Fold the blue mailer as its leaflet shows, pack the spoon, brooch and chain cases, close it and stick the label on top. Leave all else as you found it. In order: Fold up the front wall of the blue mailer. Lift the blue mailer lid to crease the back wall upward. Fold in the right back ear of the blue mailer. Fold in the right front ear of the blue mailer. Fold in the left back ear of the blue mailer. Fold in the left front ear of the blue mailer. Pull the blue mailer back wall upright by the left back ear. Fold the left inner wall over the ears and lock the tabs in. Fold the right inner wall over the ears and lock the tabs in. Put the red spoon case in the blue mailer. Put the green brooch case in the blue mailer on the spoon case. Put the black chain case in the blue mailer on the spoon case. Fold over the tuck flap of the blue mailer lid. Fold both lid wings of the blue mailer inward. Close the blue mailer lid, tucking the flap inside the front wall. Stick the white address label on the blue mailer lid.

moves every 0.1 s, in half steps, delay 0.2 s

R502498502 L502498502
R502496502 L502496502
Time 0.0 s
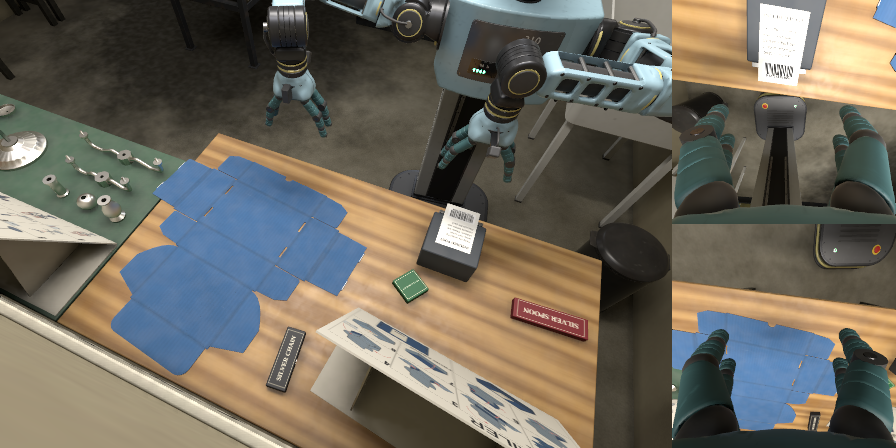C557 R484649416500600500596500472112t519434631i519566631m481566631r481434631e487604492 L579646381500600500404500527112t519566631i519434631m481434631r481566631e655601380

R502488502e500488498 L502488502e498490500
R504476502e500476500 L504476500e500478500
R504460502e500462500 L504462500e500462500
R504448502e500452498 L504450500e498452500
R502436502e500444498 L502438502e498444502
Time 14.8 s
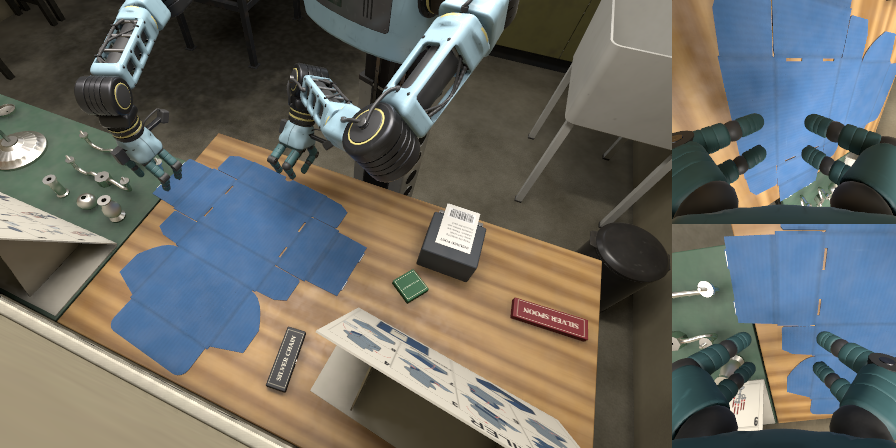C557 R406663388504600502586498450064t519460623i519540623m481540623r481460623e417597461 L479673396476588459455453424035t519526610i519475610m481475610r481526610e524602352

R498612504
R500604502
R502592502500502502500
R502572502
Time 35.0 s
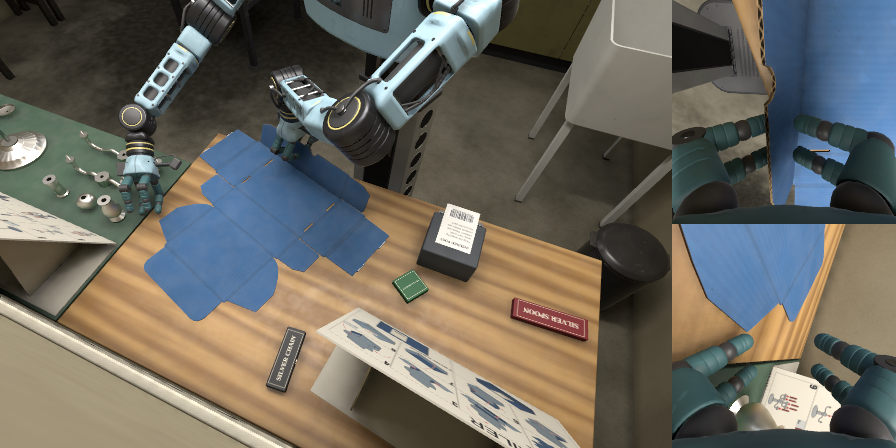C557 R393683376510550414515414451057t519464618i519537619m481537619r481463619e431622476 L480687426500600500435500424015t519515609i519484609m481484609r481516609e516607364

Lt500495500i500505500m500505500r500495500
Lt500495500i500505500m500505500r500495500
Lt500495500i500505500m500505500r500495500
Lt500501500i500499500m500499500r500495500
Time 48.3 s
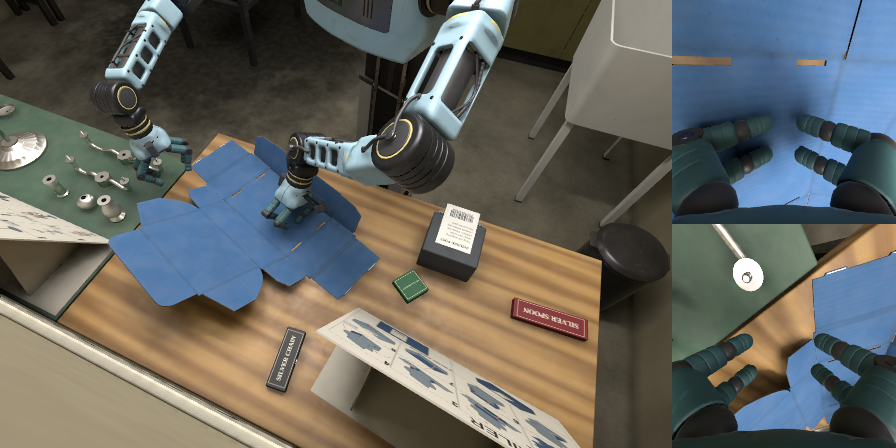C557 R405680403518598496582487556057t519463619i519537619m481537619r481463619e418605476 L475694375470592473439460431020t519518609i519482608m481481609r481518609e534600344

R534542486
R530536487
R523530491
R523524495
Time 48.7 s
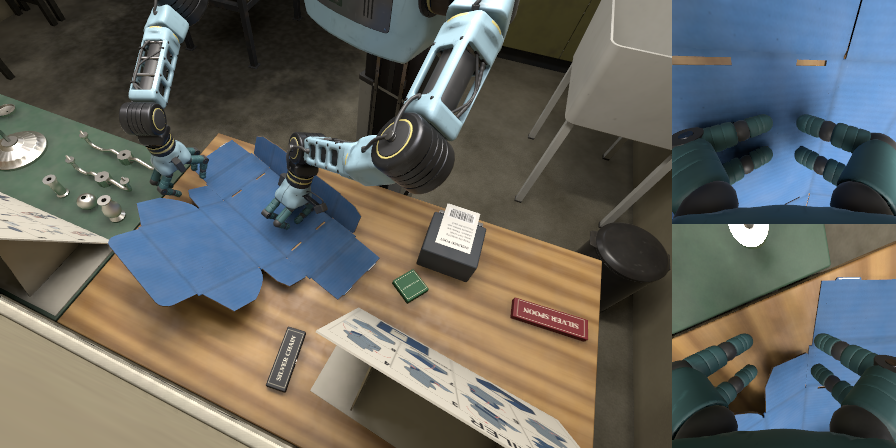C557 R411688402506600507569491571057t519463619i519537619m481537619r481463619e420607469 L475694375470592473439460431020t519518609i519482608m481481609r481518609e534600344

R525516507
R530506520496500500500
R534488532484500496500
R544470537473500493500 Lm500499501
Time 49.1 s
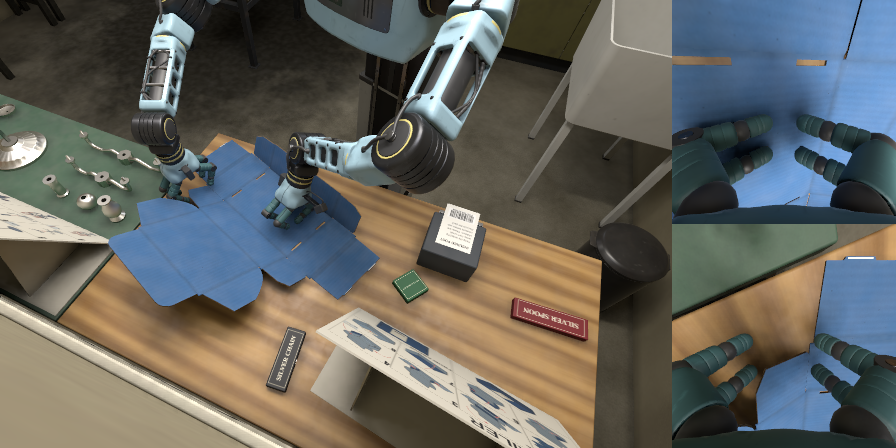C557 R415692401506600507569491572057t519463619i519537619m481537619r481463619e422609467 L475694375470592474439460431020t519518609i519482608m481481609r481518609e534600344

R554458537473500493500
R565454532479500493500
R573458513490500497500
R575464495498500502500r500501500
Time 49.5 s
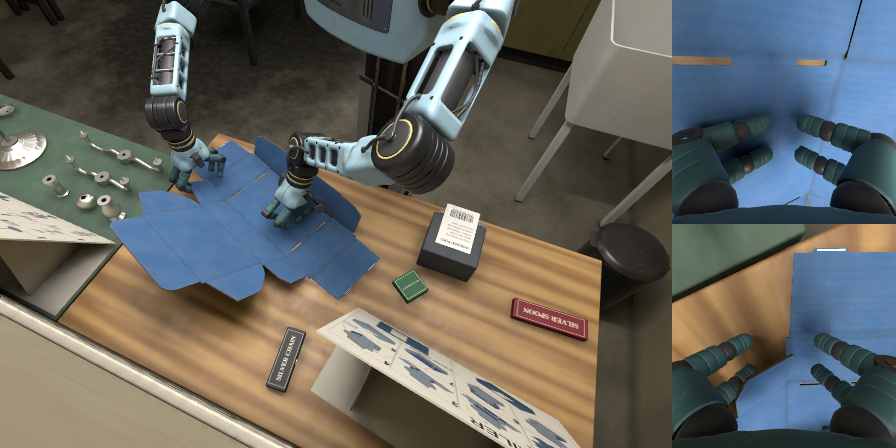C557 R422689406508600495569498572057t519463619i519537619m481537619r481463619e419608480 L475694375470592474439460432020t519518609i519482608m481481609r481518609e534600344

R576478473505500505500
R570490456507500507500
R561506443509500509500
R550520437511500509500 Li500475509
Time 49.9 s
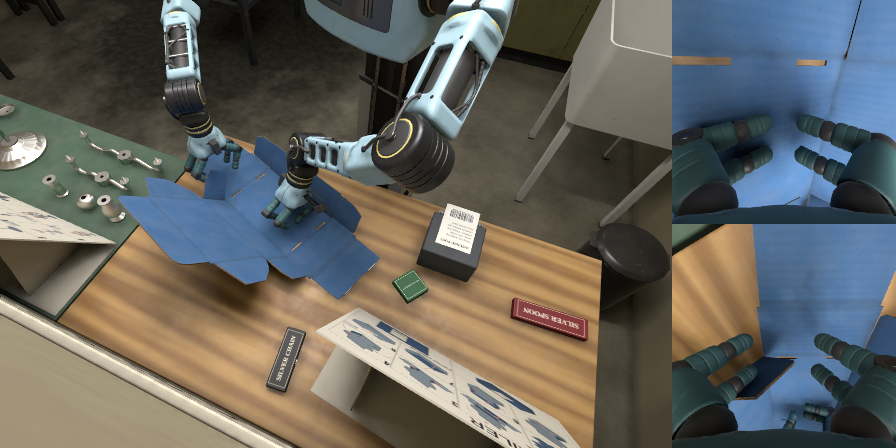C557 R433683406508599491570501572057t519463619i519537619m481537619r481463619e419608484 L475694375470592473439460432020t519518609i519482608m481481609r481518609e534600344

R535530440509498509500
R522534448507498509500r500501500
R511530459505500507500 Lm500500501
R503520474
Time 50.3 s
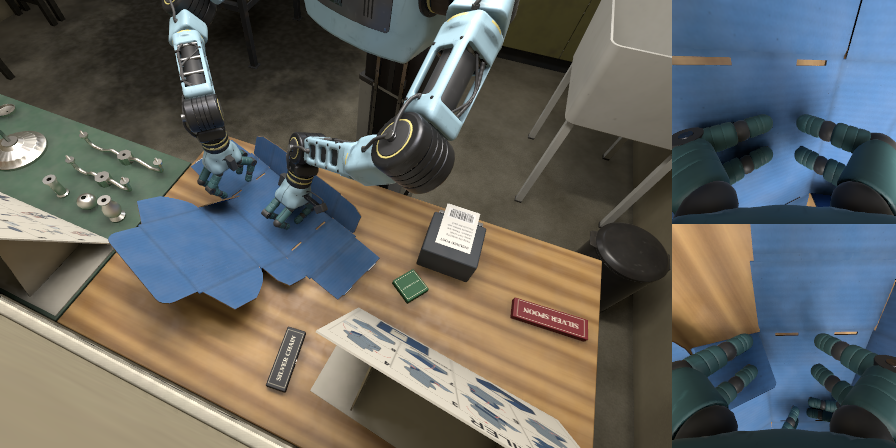C557 R442685397503600497570500572057t519463619i519537619m481537619r481463619e423612470 L475694375470592473439460432020t519518609i519482608m481481609r481518609e534600344

R491488511500500500500
R478456550495500495500
R462442580491500493500r500499501
R458448596491500491500
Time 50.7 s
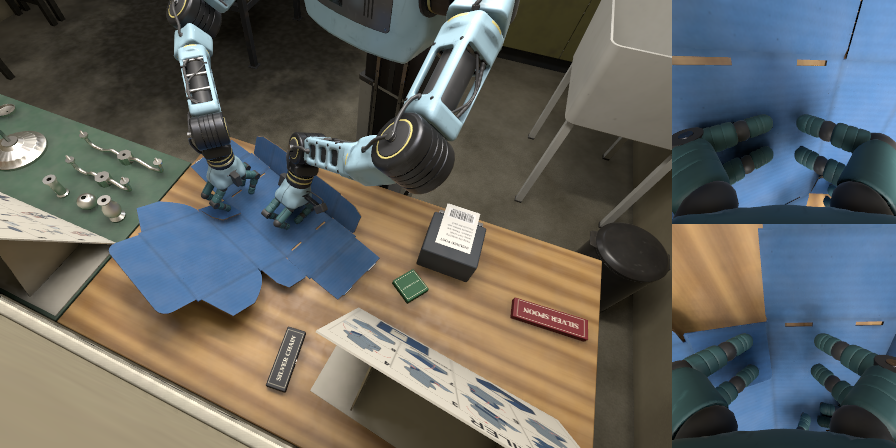C557 R442689392501600500570500572057t519463619i519537619m481537619r481465619e426614464 L475695375470592474439460431020t519518609i519483608m481482609r481518609e534600344

R479460606493500491500r500499500
R511468614495500491500
R536472619495500493500
R546474620497500494500
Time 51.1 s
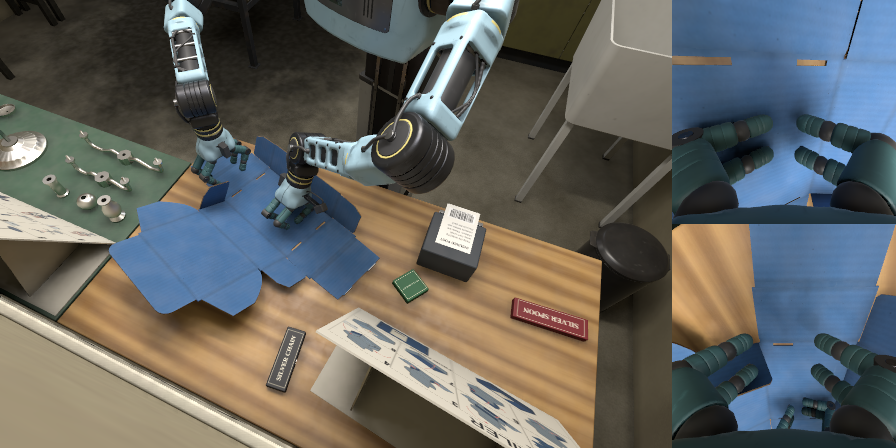C557 R437680406505600494570501572057t519463619i519537619m481537619r481464619e419608482 L475695375470592473439460432020t519518609i519483608m481482609r481518609e534600344

R547478610
R543484598504500500500
R539496579511500509500
R533504562518498516500
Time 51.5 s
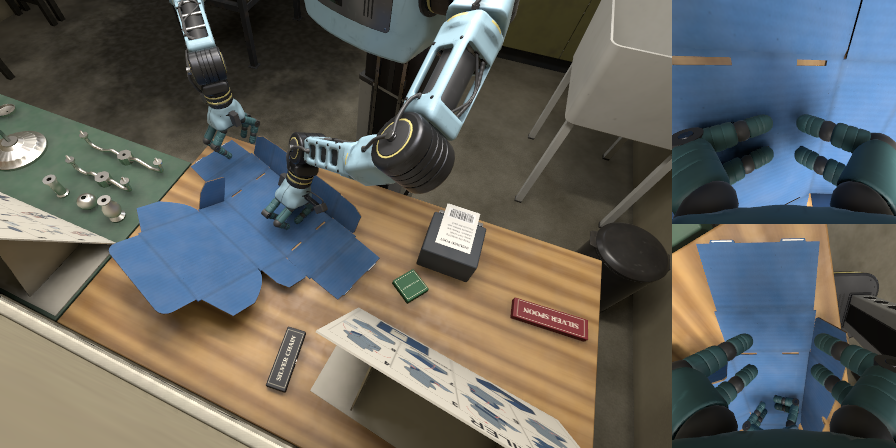C557 R443676425508599491570501572057t519463619i519537619m481537619r481463619e418601500 L475695375470592473439460432020t519518609i519483608m481482609r481518609e534600344

R522506539516498514500
R512504520 Li500474509
Lm500499500
hold
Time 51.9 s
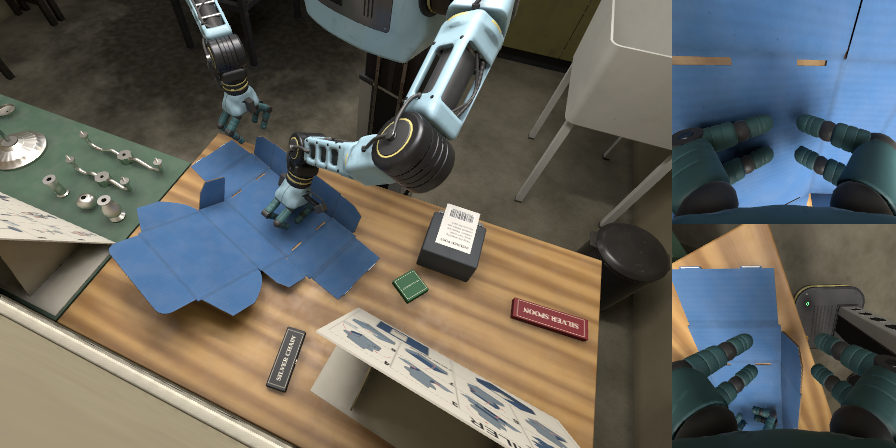C557 R448676436501600498569500572057t519463619i519537619m481537619r481463619e419599505 L475695375470592473439460432020t519518609i519483608m481482609r481518609e534600344

hold
R502518496
R503536492
R503544490
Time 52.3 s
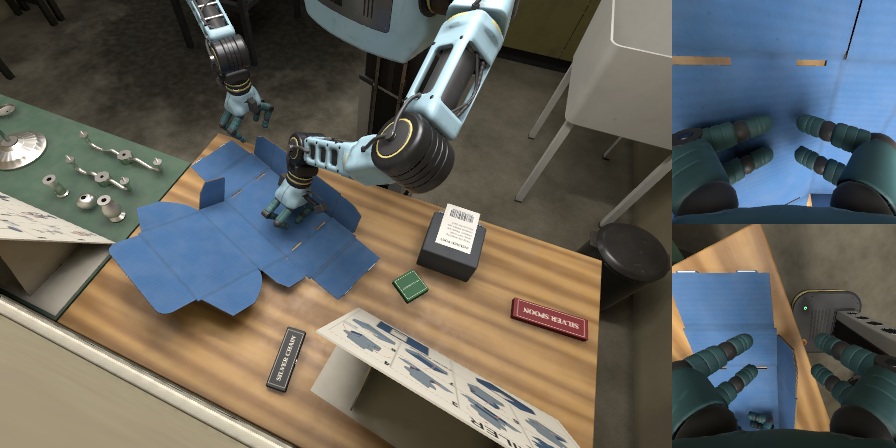C557 R449676437500600500569500572057t519463619i519537619m481537619r481463619e420600504 L475695375470592473439460432020t519518609i519482608m481482609r481518609e534600344

R503540490 Lm500499501
R503534492 Li500475510
R501528490
R490520483
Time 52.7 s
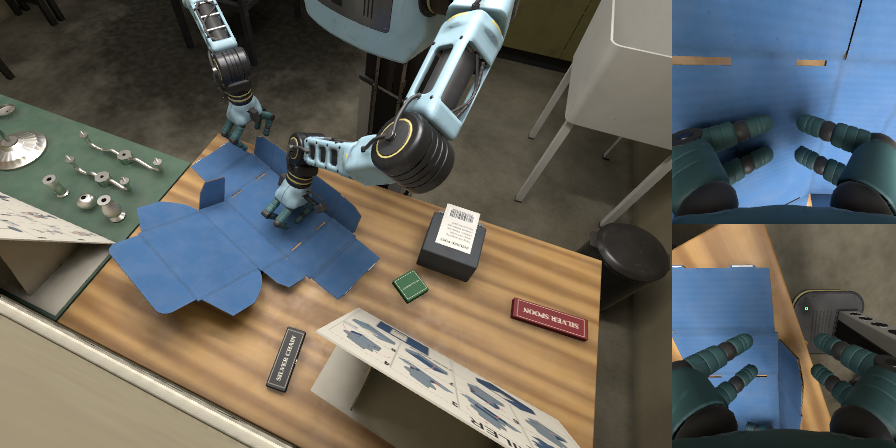C557 R449683436500600500569499572057t519463619i519537619m481537619r481463619e420603502 L475695375470592473439460432020t519518609i519482608m481482609r481518609e534600344

R481510474498500500500
R472500462491500491500
R467496452482502482500
R467494440482502482500
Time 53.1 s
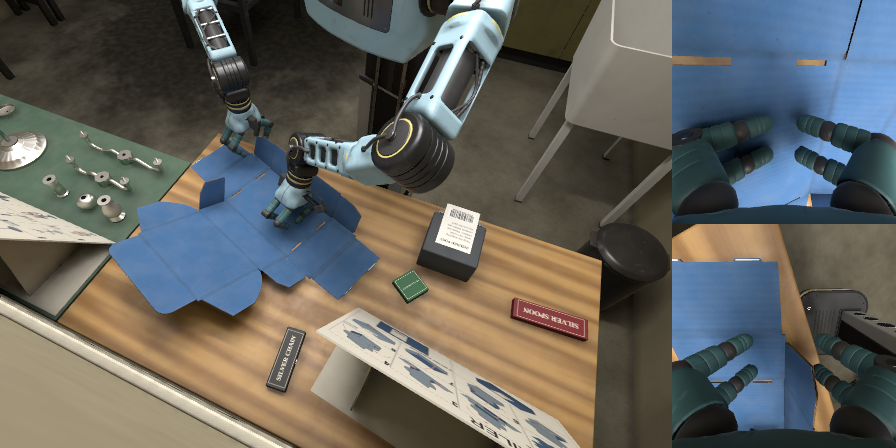C557 R447686433501600500569500572057t519463619i519537619m481537619r481463619e421605500 L475695375470592473439460432020t519518609i519482608m481482609r481518609e534600344

R472494430
R489494422494500497500e495518443
R507496420500500502500m500498499
R531498425503500506500 Li500476510
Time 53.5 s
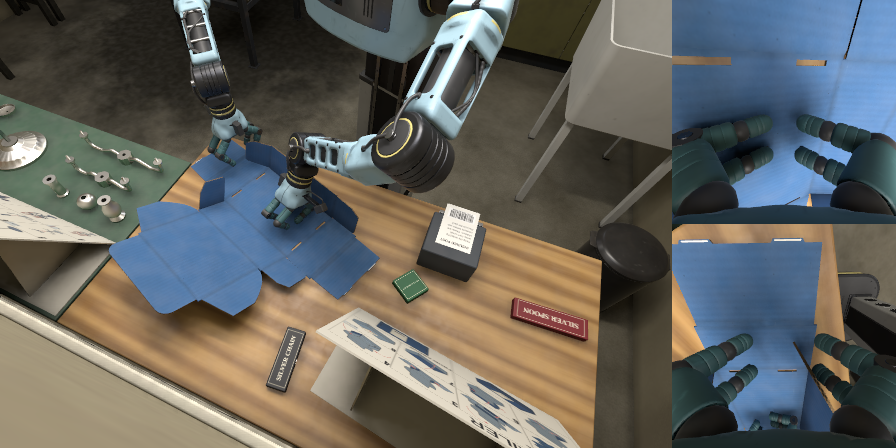C557 R442685423509599492569500572057t519463619i519537619m481538619r481463619e420604498 L475695375470592473439460432020t519518609i519482608m481482609r481518609e534600344

R548502433507500509500m500498499
R564506449509500511500
R571510464509500511500m500499500
R571512482507500511500
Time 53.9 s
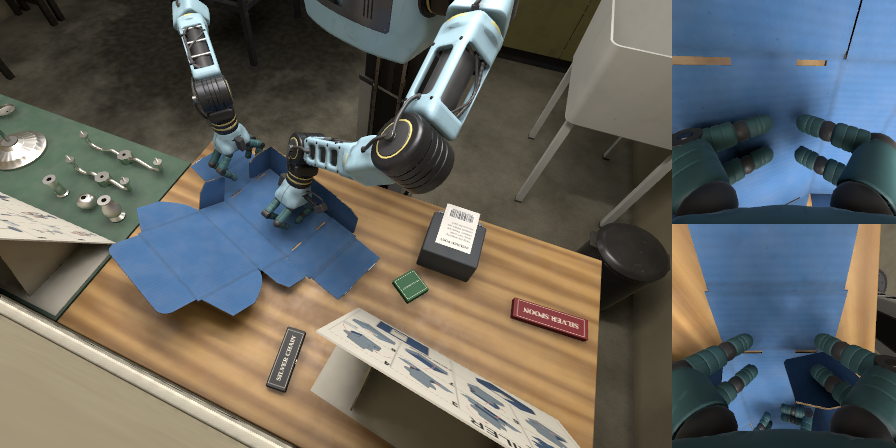C557 R446685411507600494569500572057t519463619i519537619m481536618r481463619e420609486 L475695375470592473439460432020t519518609i519482608m481482609r481518609e534600344

R561512495507502509500
R550510502
R532506504504500504500
R492494503500500500500m500501501
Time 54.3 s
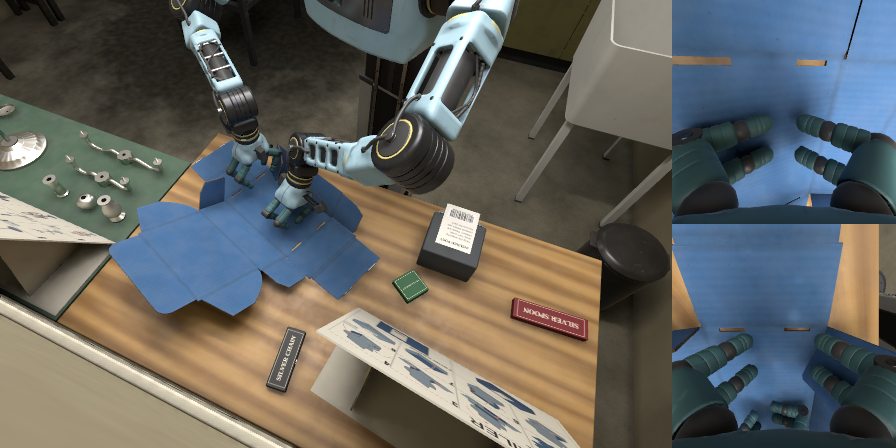C557 R456687408501600499569500572057t519463619i519537619m481535618r481463619e424615477 L475695375470592473439460431020t519518609i519482608m481482609r481518609e534600344

R451480502496500496500
R423468517495500493500
R420458533493500493500t500504498i500498499m500499499r500502499
R441440535t500505499i500492498m500493498r500507498
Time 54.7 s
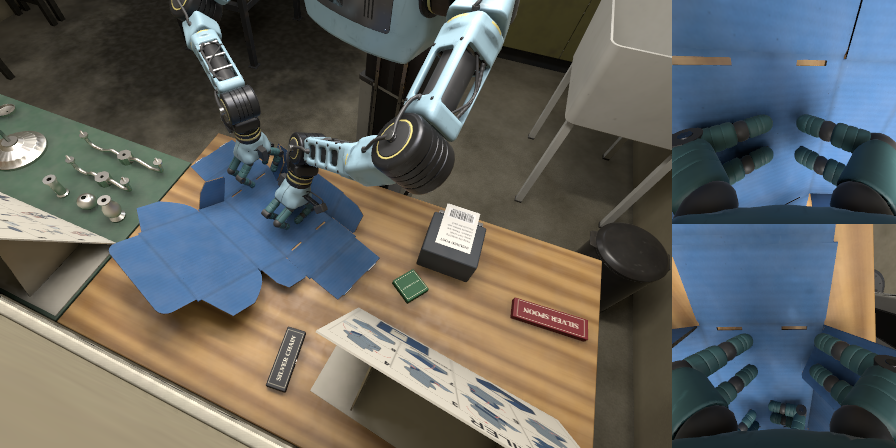C557 R454686409502600498569500572057t519463619i519537619m481536619r481463619e424615477 L475695375470592473439460431020t519518609i519482608m481482609r481518609e534600344

R469422526496500498500t500510498i500484496m500485496r500515496
R512426518500500500500t500514495i500478491m500478491r500522491
R551444514t500503495i500498495m500498495r500502495
R581476514504500502500t500497498i500507500m500507500r500494500 Li500477510
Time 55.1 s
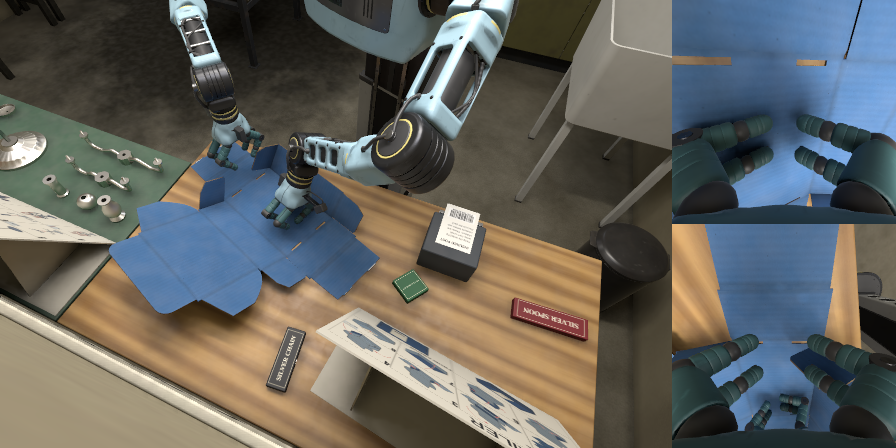C557 R445676414504600495569501572039t519471617i519526616m481526617r481473616e419607487 L475695375470592473439460432020t519518609i519482608m481482609r481518609e534600344

R597500512506500503500t500496498i500508499m500508499r500492499
R604514510505500505500
R604520510505500505500m500501498
R595520511504500504500
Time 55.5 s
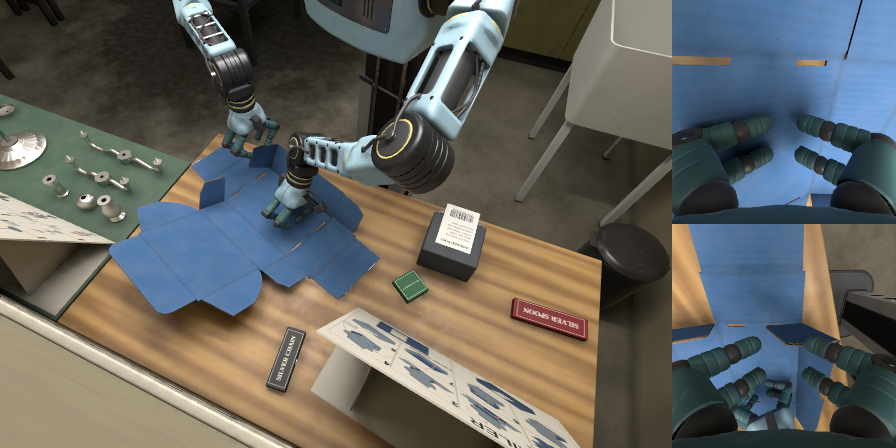C557 R457672416503600497569500572039t519472613i519527613m481527613r481473613e419608485 L475695375470592473439460432020t519518609i519482608m481482609r481518609e534600344

R585518510504500502500
R571514508
R560512507502500502500
R540508505
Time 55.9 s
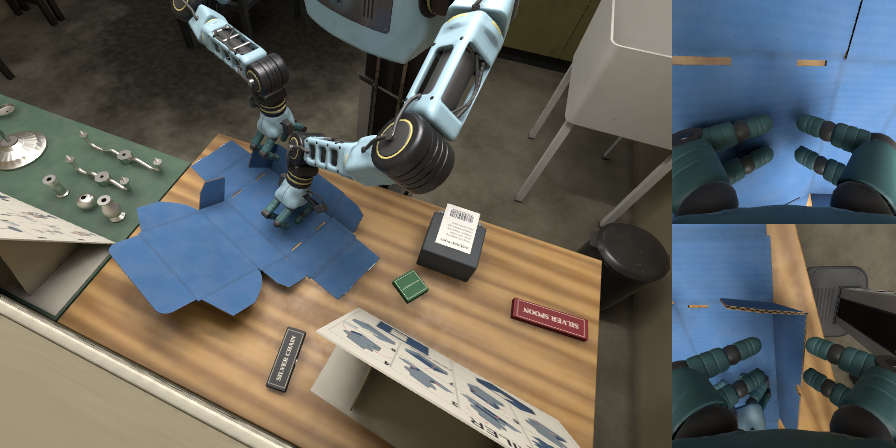C557 R472675417500600499569500572039t519472612i519527611m481527612r481473612e425615478 L475695375470592473439460431020t519518609i519482608m481482609r481518609e534600344

hold
hold
hold
R502500500
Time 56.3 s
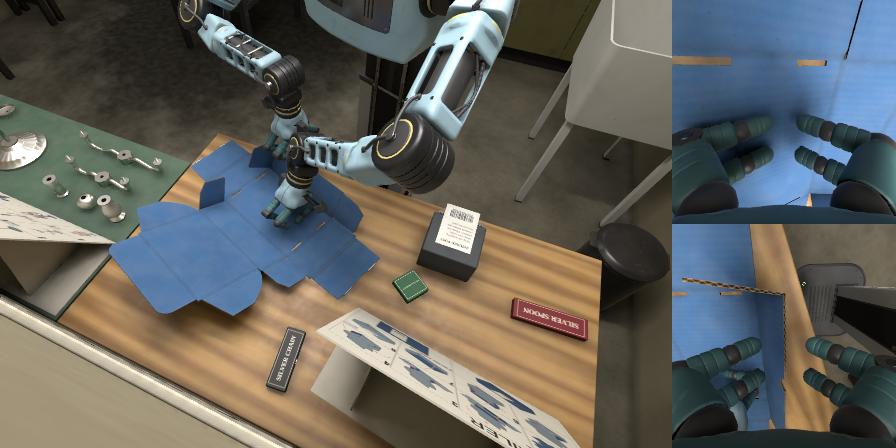C557 R479676418499600499569501572039t519472612i519527611m481527612r481473612e428619475 L475695375470592473439460431020t519518609i519482608m481482609r481518609e534600344

hold
R502512500t500503498i500497498m500497498r500503498
R500532498
R495550493t500503498i500497498m500497498r500503498
R489560487t500503499i500497499m500497499r500503499
R486550482500500500500t500503499i500495498m500495498r500505498
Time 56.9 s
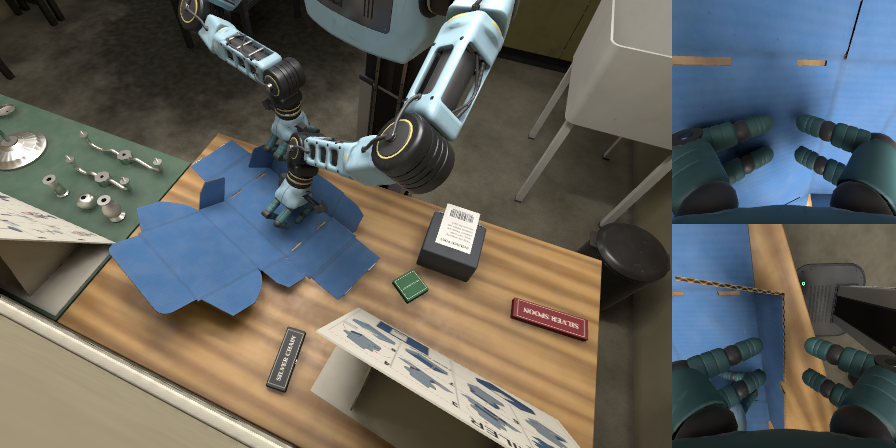C557 R479678418500600500569501572035t518474610i519525610m481526610r481474610e428619475 L475695375470592473439460431020t519518609i519482608m481482609r481518609e534600344

R484528482t500504500i500496500m500496500r500504500
R484508482t500505500i500495500m500495500r500505500
R484498482t500505499i500496500m500495500r500505500
R484496482t500505500i500495500m500495500r500505500 Li500478510
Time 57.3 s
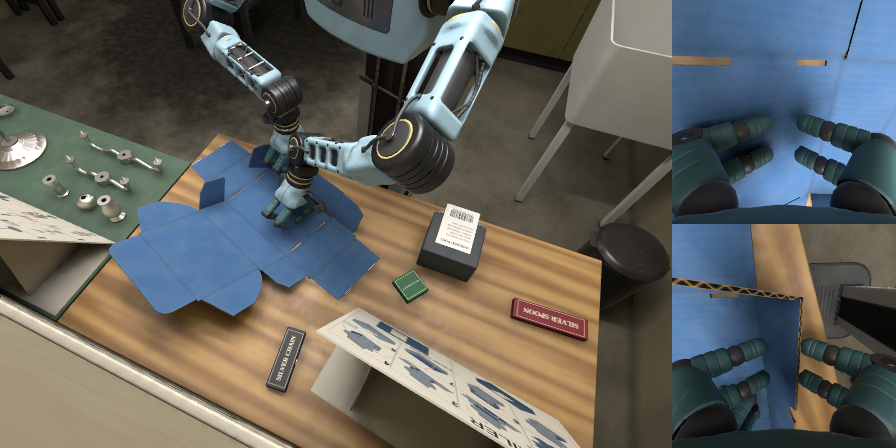C557 R477687415500600500569500572027t518478609i519521609m481521609r481479609e430621474 L475695375470592473439460431020t519518609i519482608m481482609r481518609e534600344

R484496482t500503500i500499500
R488498484t500504497i500493496m500493495r500506496
Rt500507494i500488491m500488491r500512491
R496500496t500508493i500486489m500487489r500513489
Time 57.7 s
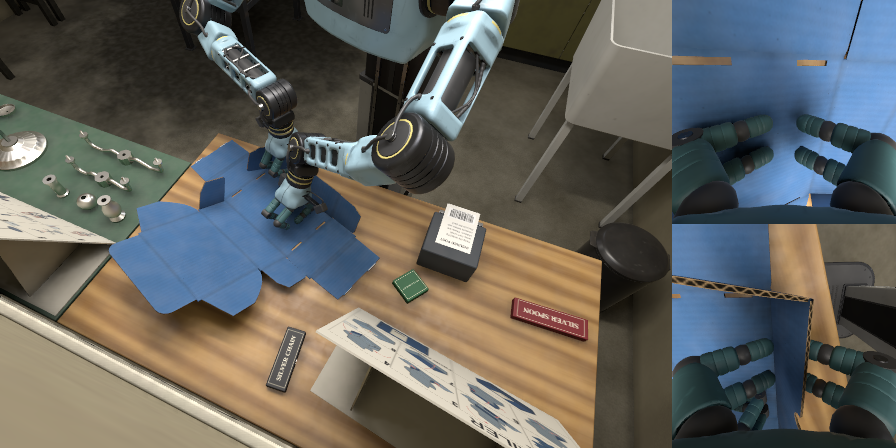C557 R474686413500600500569500572017t518484609i519517609m481517609r481484609e429620473 L475695375470592473439460431020t519518609i519483608m481482609r481518609e534600344

Rt500504497i500492494m500492494r500507495 Lm500498501
Rt500505497i500494498m500493497r500506498
Rt500507496i500492496m500491495r500509496
hold
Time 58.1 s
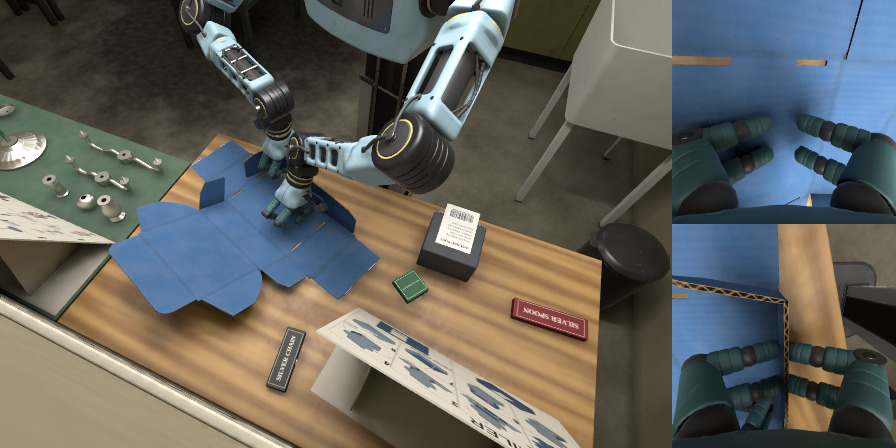C557 R473687411500600500570500572001t518490605i519507602m481507603r481493602e429620472 L475695375470592473439460431020t519518609i519483608m481482609r481518609e534600344

R502504500t500505497i500492494r500509494
R502506500t500504497m500491493 L506502501t500508501i500467508m500488502r500508502
L506484501t500508502i500465508m500487502
L505458491502500500500t500507503i500463508m500486503r500508503
L505430472504500498500t500512509i500456507m500482509r500513509e518444468
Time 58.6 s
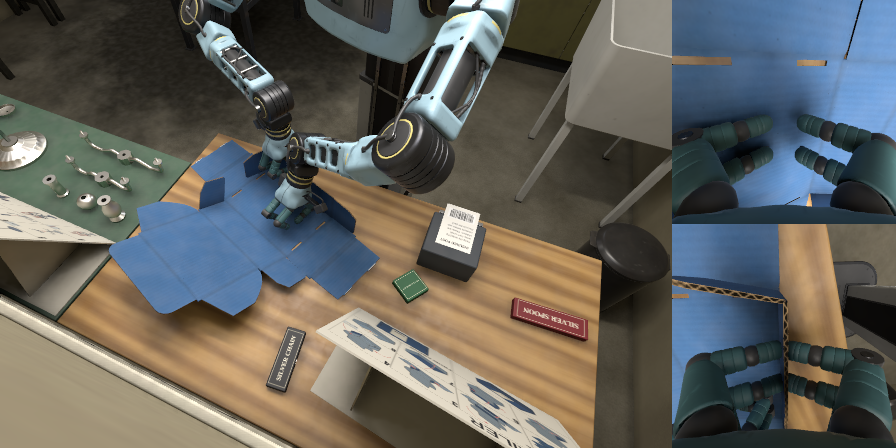C557 R473686411500600499570501572000t518493605i519506603m481507604r481493603e429620473 L475694375470592473439460431022t519520609i519482608m481480609r481520609e534600344

Rt500504498 L511420445509500491500t500510507m500489508
L524426416516502482500t500508505i500486500m500493505
L538446398523502475500i500505497
L548462387528502471500i500510496
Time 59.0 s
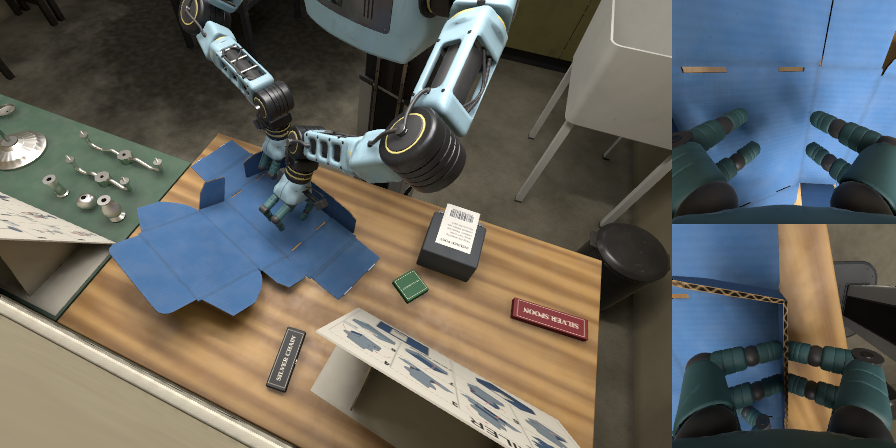C557 R473686411500600499570501572000t518493605i519506603m481507604r481493603e429620473 L476685372471593475438463431064t519534618i519454623m481465617r481533617e537593340

L552472381528502469500i500507497
L552474381528502469500i500504498
L548480381528502469500
Rt500503498 L544488384528502471500
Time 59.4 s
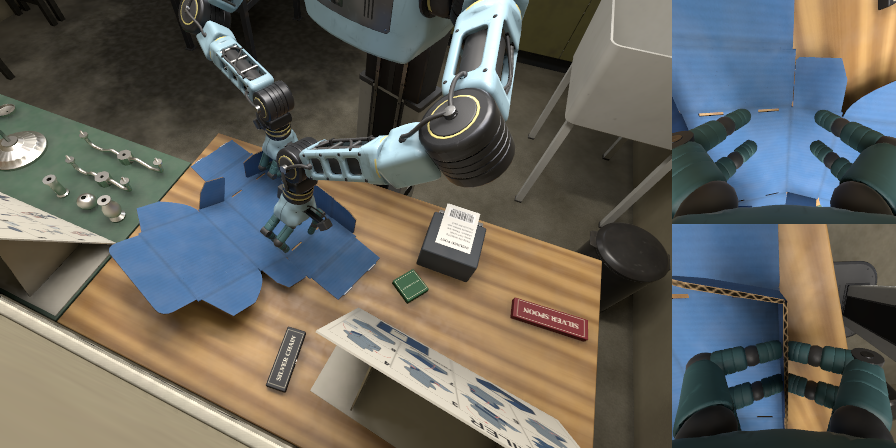C557 R473686411500600499570501572000t519493605i519506603m481507604r481493603e429619473 L483678354486598488433482428059t519537619i519461620m481463619r481536619e547581333

L531504395523502477500
L510524419516502484500
L493538443509502491500
Rm500491493 L482544462
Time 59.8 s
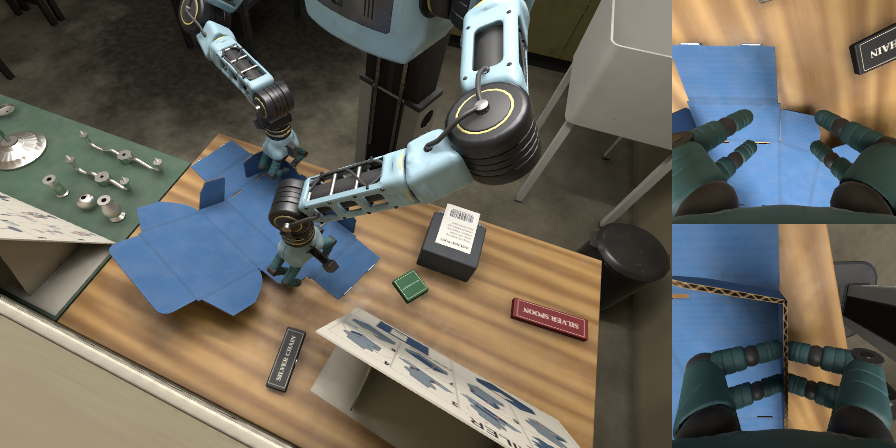C557 R473686411500600499570501572000t519493605i519506603m481507604r481493603e429619473 L490676335503600504431505428058t519537619i519463619m481463619r481536619e552579332

L483538476
hold
hold
Ri500491494
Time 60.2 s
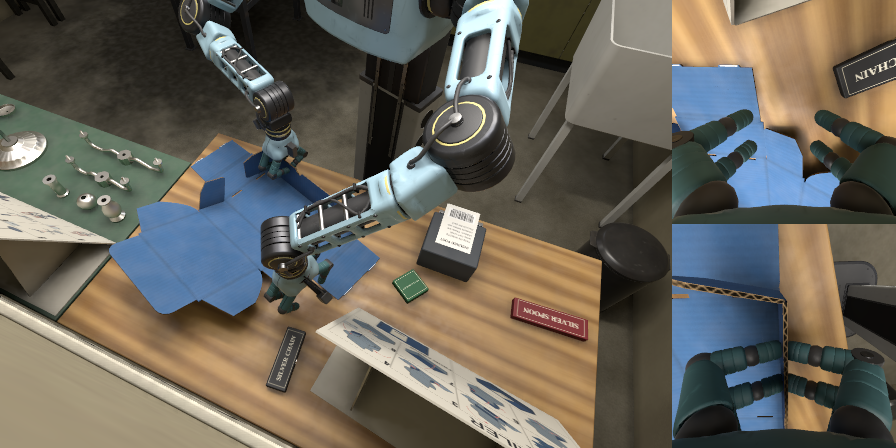C557 R473686411500600499570501572000t519493605i519506603m481507604r481493603e429619473 L489683327507599508431511429058t519537619i519463619m481463619r481536619e547585334

hold
hold
hold
Rt500503499
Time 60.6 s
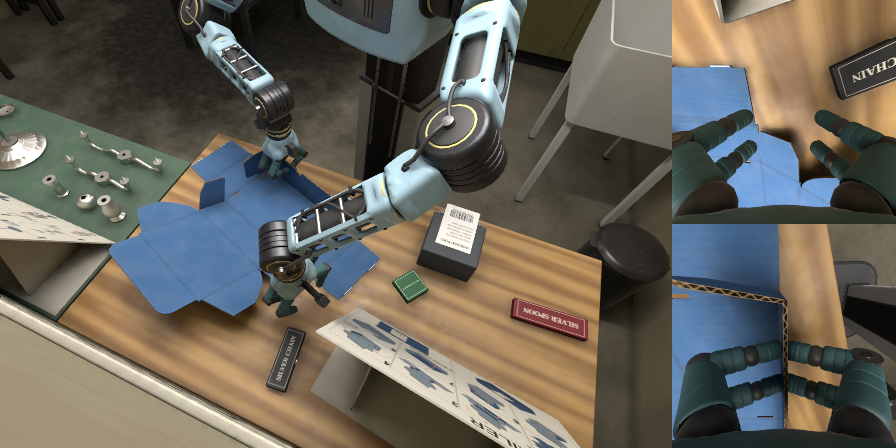C557 R473686411500600499570501572000t519493605i519506603m481507604r481493603e429619473 L488684326507599508431510429058t519537619i519463619m481463619r481536619e546586334

L500500502
hold
Ri500492493m500491492
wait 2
L494516513
L489532523
L489540529e472520513
L489536527
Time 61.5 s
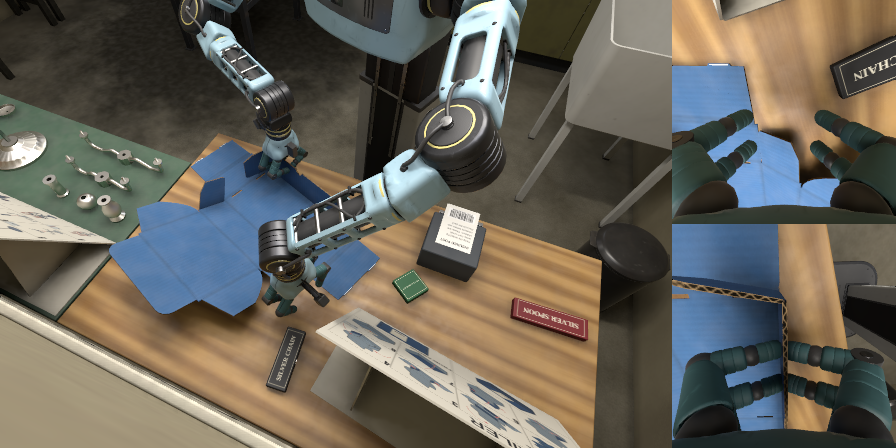C557 R473686411499600499570501572000t519492605i519506603m481506604r481493603e429619473 L487685327507599508431510428058t519537619i519463619m481463619r481536619e545586335

L491528523
L495524522
L507516525
L521506531500498502500
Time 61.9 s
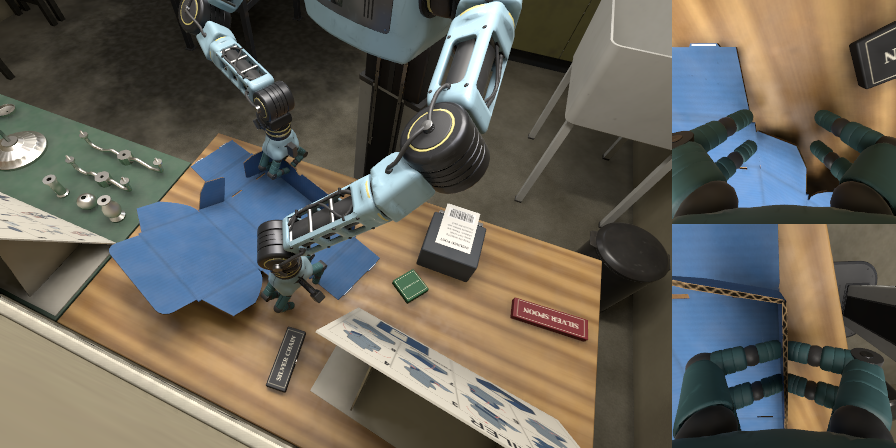C557 R473686411500600499570501572000t519492605i519506603m481506604r481493603e429620473 L485691331507599508431510429058t519537619i519463619m481463619r481536619e542589337

L532490536500498514500
L535472544503498529500
R502506502 L534460554504500531500
L526452566505500525500
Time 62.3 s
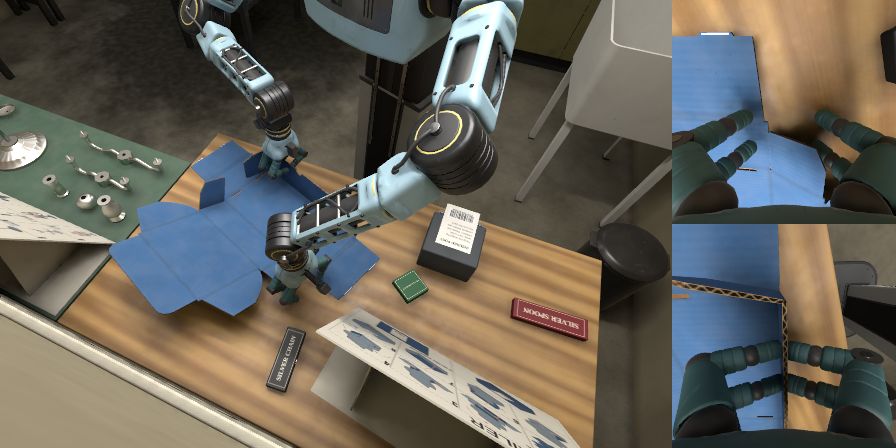C557 R473686411500600499570501572000t519492605i519506603m481506604r481493603e429620473 L488692336503600507431508428058t519537619i519463619m481463619r481537619e544589336

L509454574503500512500e527472491
L491462575498500502500
L469476573495500495500
L454488567493500491500
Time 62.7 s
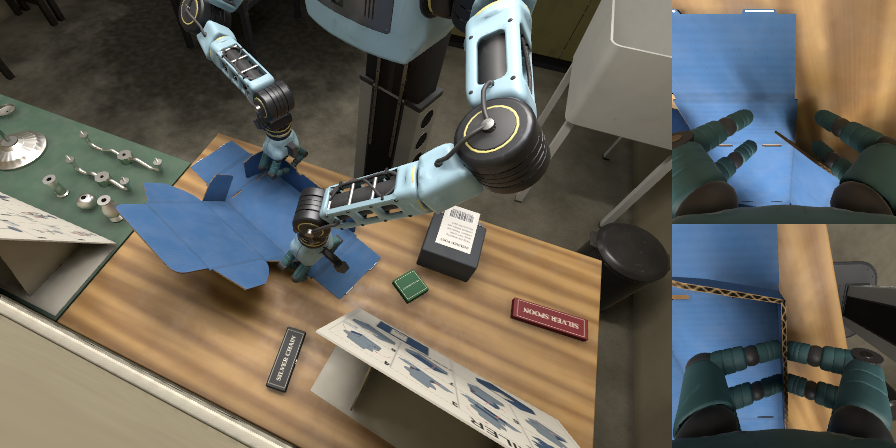C557 R473686411499600499570501572000t519492605i519506603m481506604r481493603e429619473 L492684346490599509431500428058t519537619i519463619m481463619r481538619e557584332

L441504557491500491500r500498499
L436520547491500489500
L440532533491502491500
L447536520493502493500r500499500
